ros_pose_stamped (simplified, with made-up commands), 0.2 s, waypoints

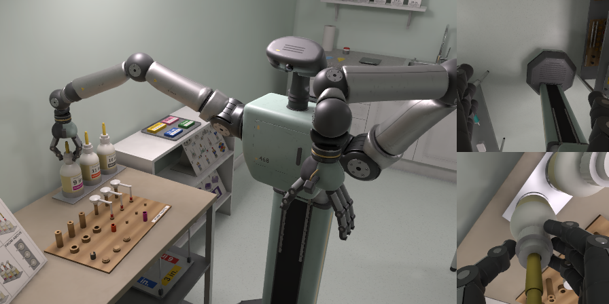R 311 -836 182, 0 0 -100, -80 60 0, 37, tips 0 -27 146, 23 21 147, 0 28 148, -23 21 147. L 425 233 420, 0 0 -100, 0 -100 0, 126, tips 0 76 145, 23 -74 147, 0 -74 147, -23 -74 147. Base. Camera 1174 481 940, -75 -49 -44, -56 82 5
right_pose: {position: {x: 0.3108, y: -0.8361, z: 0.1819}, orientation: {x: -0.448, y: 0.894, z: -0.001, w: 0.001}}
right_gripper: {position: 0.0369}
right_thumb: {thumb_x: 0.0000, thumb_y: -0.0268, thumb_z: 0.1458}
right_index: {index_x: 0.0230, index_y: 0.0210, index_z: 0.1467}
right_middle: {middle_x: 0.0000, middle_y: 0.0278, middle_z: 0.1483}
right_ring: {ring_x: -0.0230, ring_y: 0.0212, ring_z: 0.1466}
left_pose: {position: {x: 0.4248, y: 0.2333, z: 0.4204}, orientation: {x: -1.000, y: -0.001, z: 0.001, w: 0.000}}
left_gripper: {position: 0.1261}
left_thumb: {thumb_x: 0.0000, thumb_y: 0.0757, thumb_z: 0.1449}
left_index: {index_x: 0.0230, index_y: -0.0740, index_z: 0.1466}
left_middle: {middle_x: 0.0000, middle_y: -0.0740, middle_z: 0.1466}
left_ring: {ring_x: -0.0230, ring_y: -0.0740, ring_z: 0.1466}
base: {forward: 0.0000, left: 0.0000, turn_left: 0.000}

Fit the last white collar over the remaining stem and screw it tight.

right_pose: {position: {x: 0.3105, y: -0.8364, z: 0.1813}, orientation: {x: -0.437, y: 0.900, z: -0.003, w: 0.002}}
right_gripper: {position: 0.0217}
right_thumb: {thumb_x: 0.0000, thumb_y: -0.0130, thumb_z: 0.1402}
right_index: {index_x: 0.0230, index_y: 0.0186, index_z: 0.1451}
right_middle: {middle_x: 0.0000, middle_y: 0.0183, middle_z: 0.1447}
right_ring: {ring_x: -0.0230, ring_y: 0.0188, ring_z: 0.1451}
left_pose: {position: {x: 0.4250, y: 0.2331, z: 0.4204}, orientation: {x: -1.000, y: -0.001, z: 0.001, w: 0.000}}
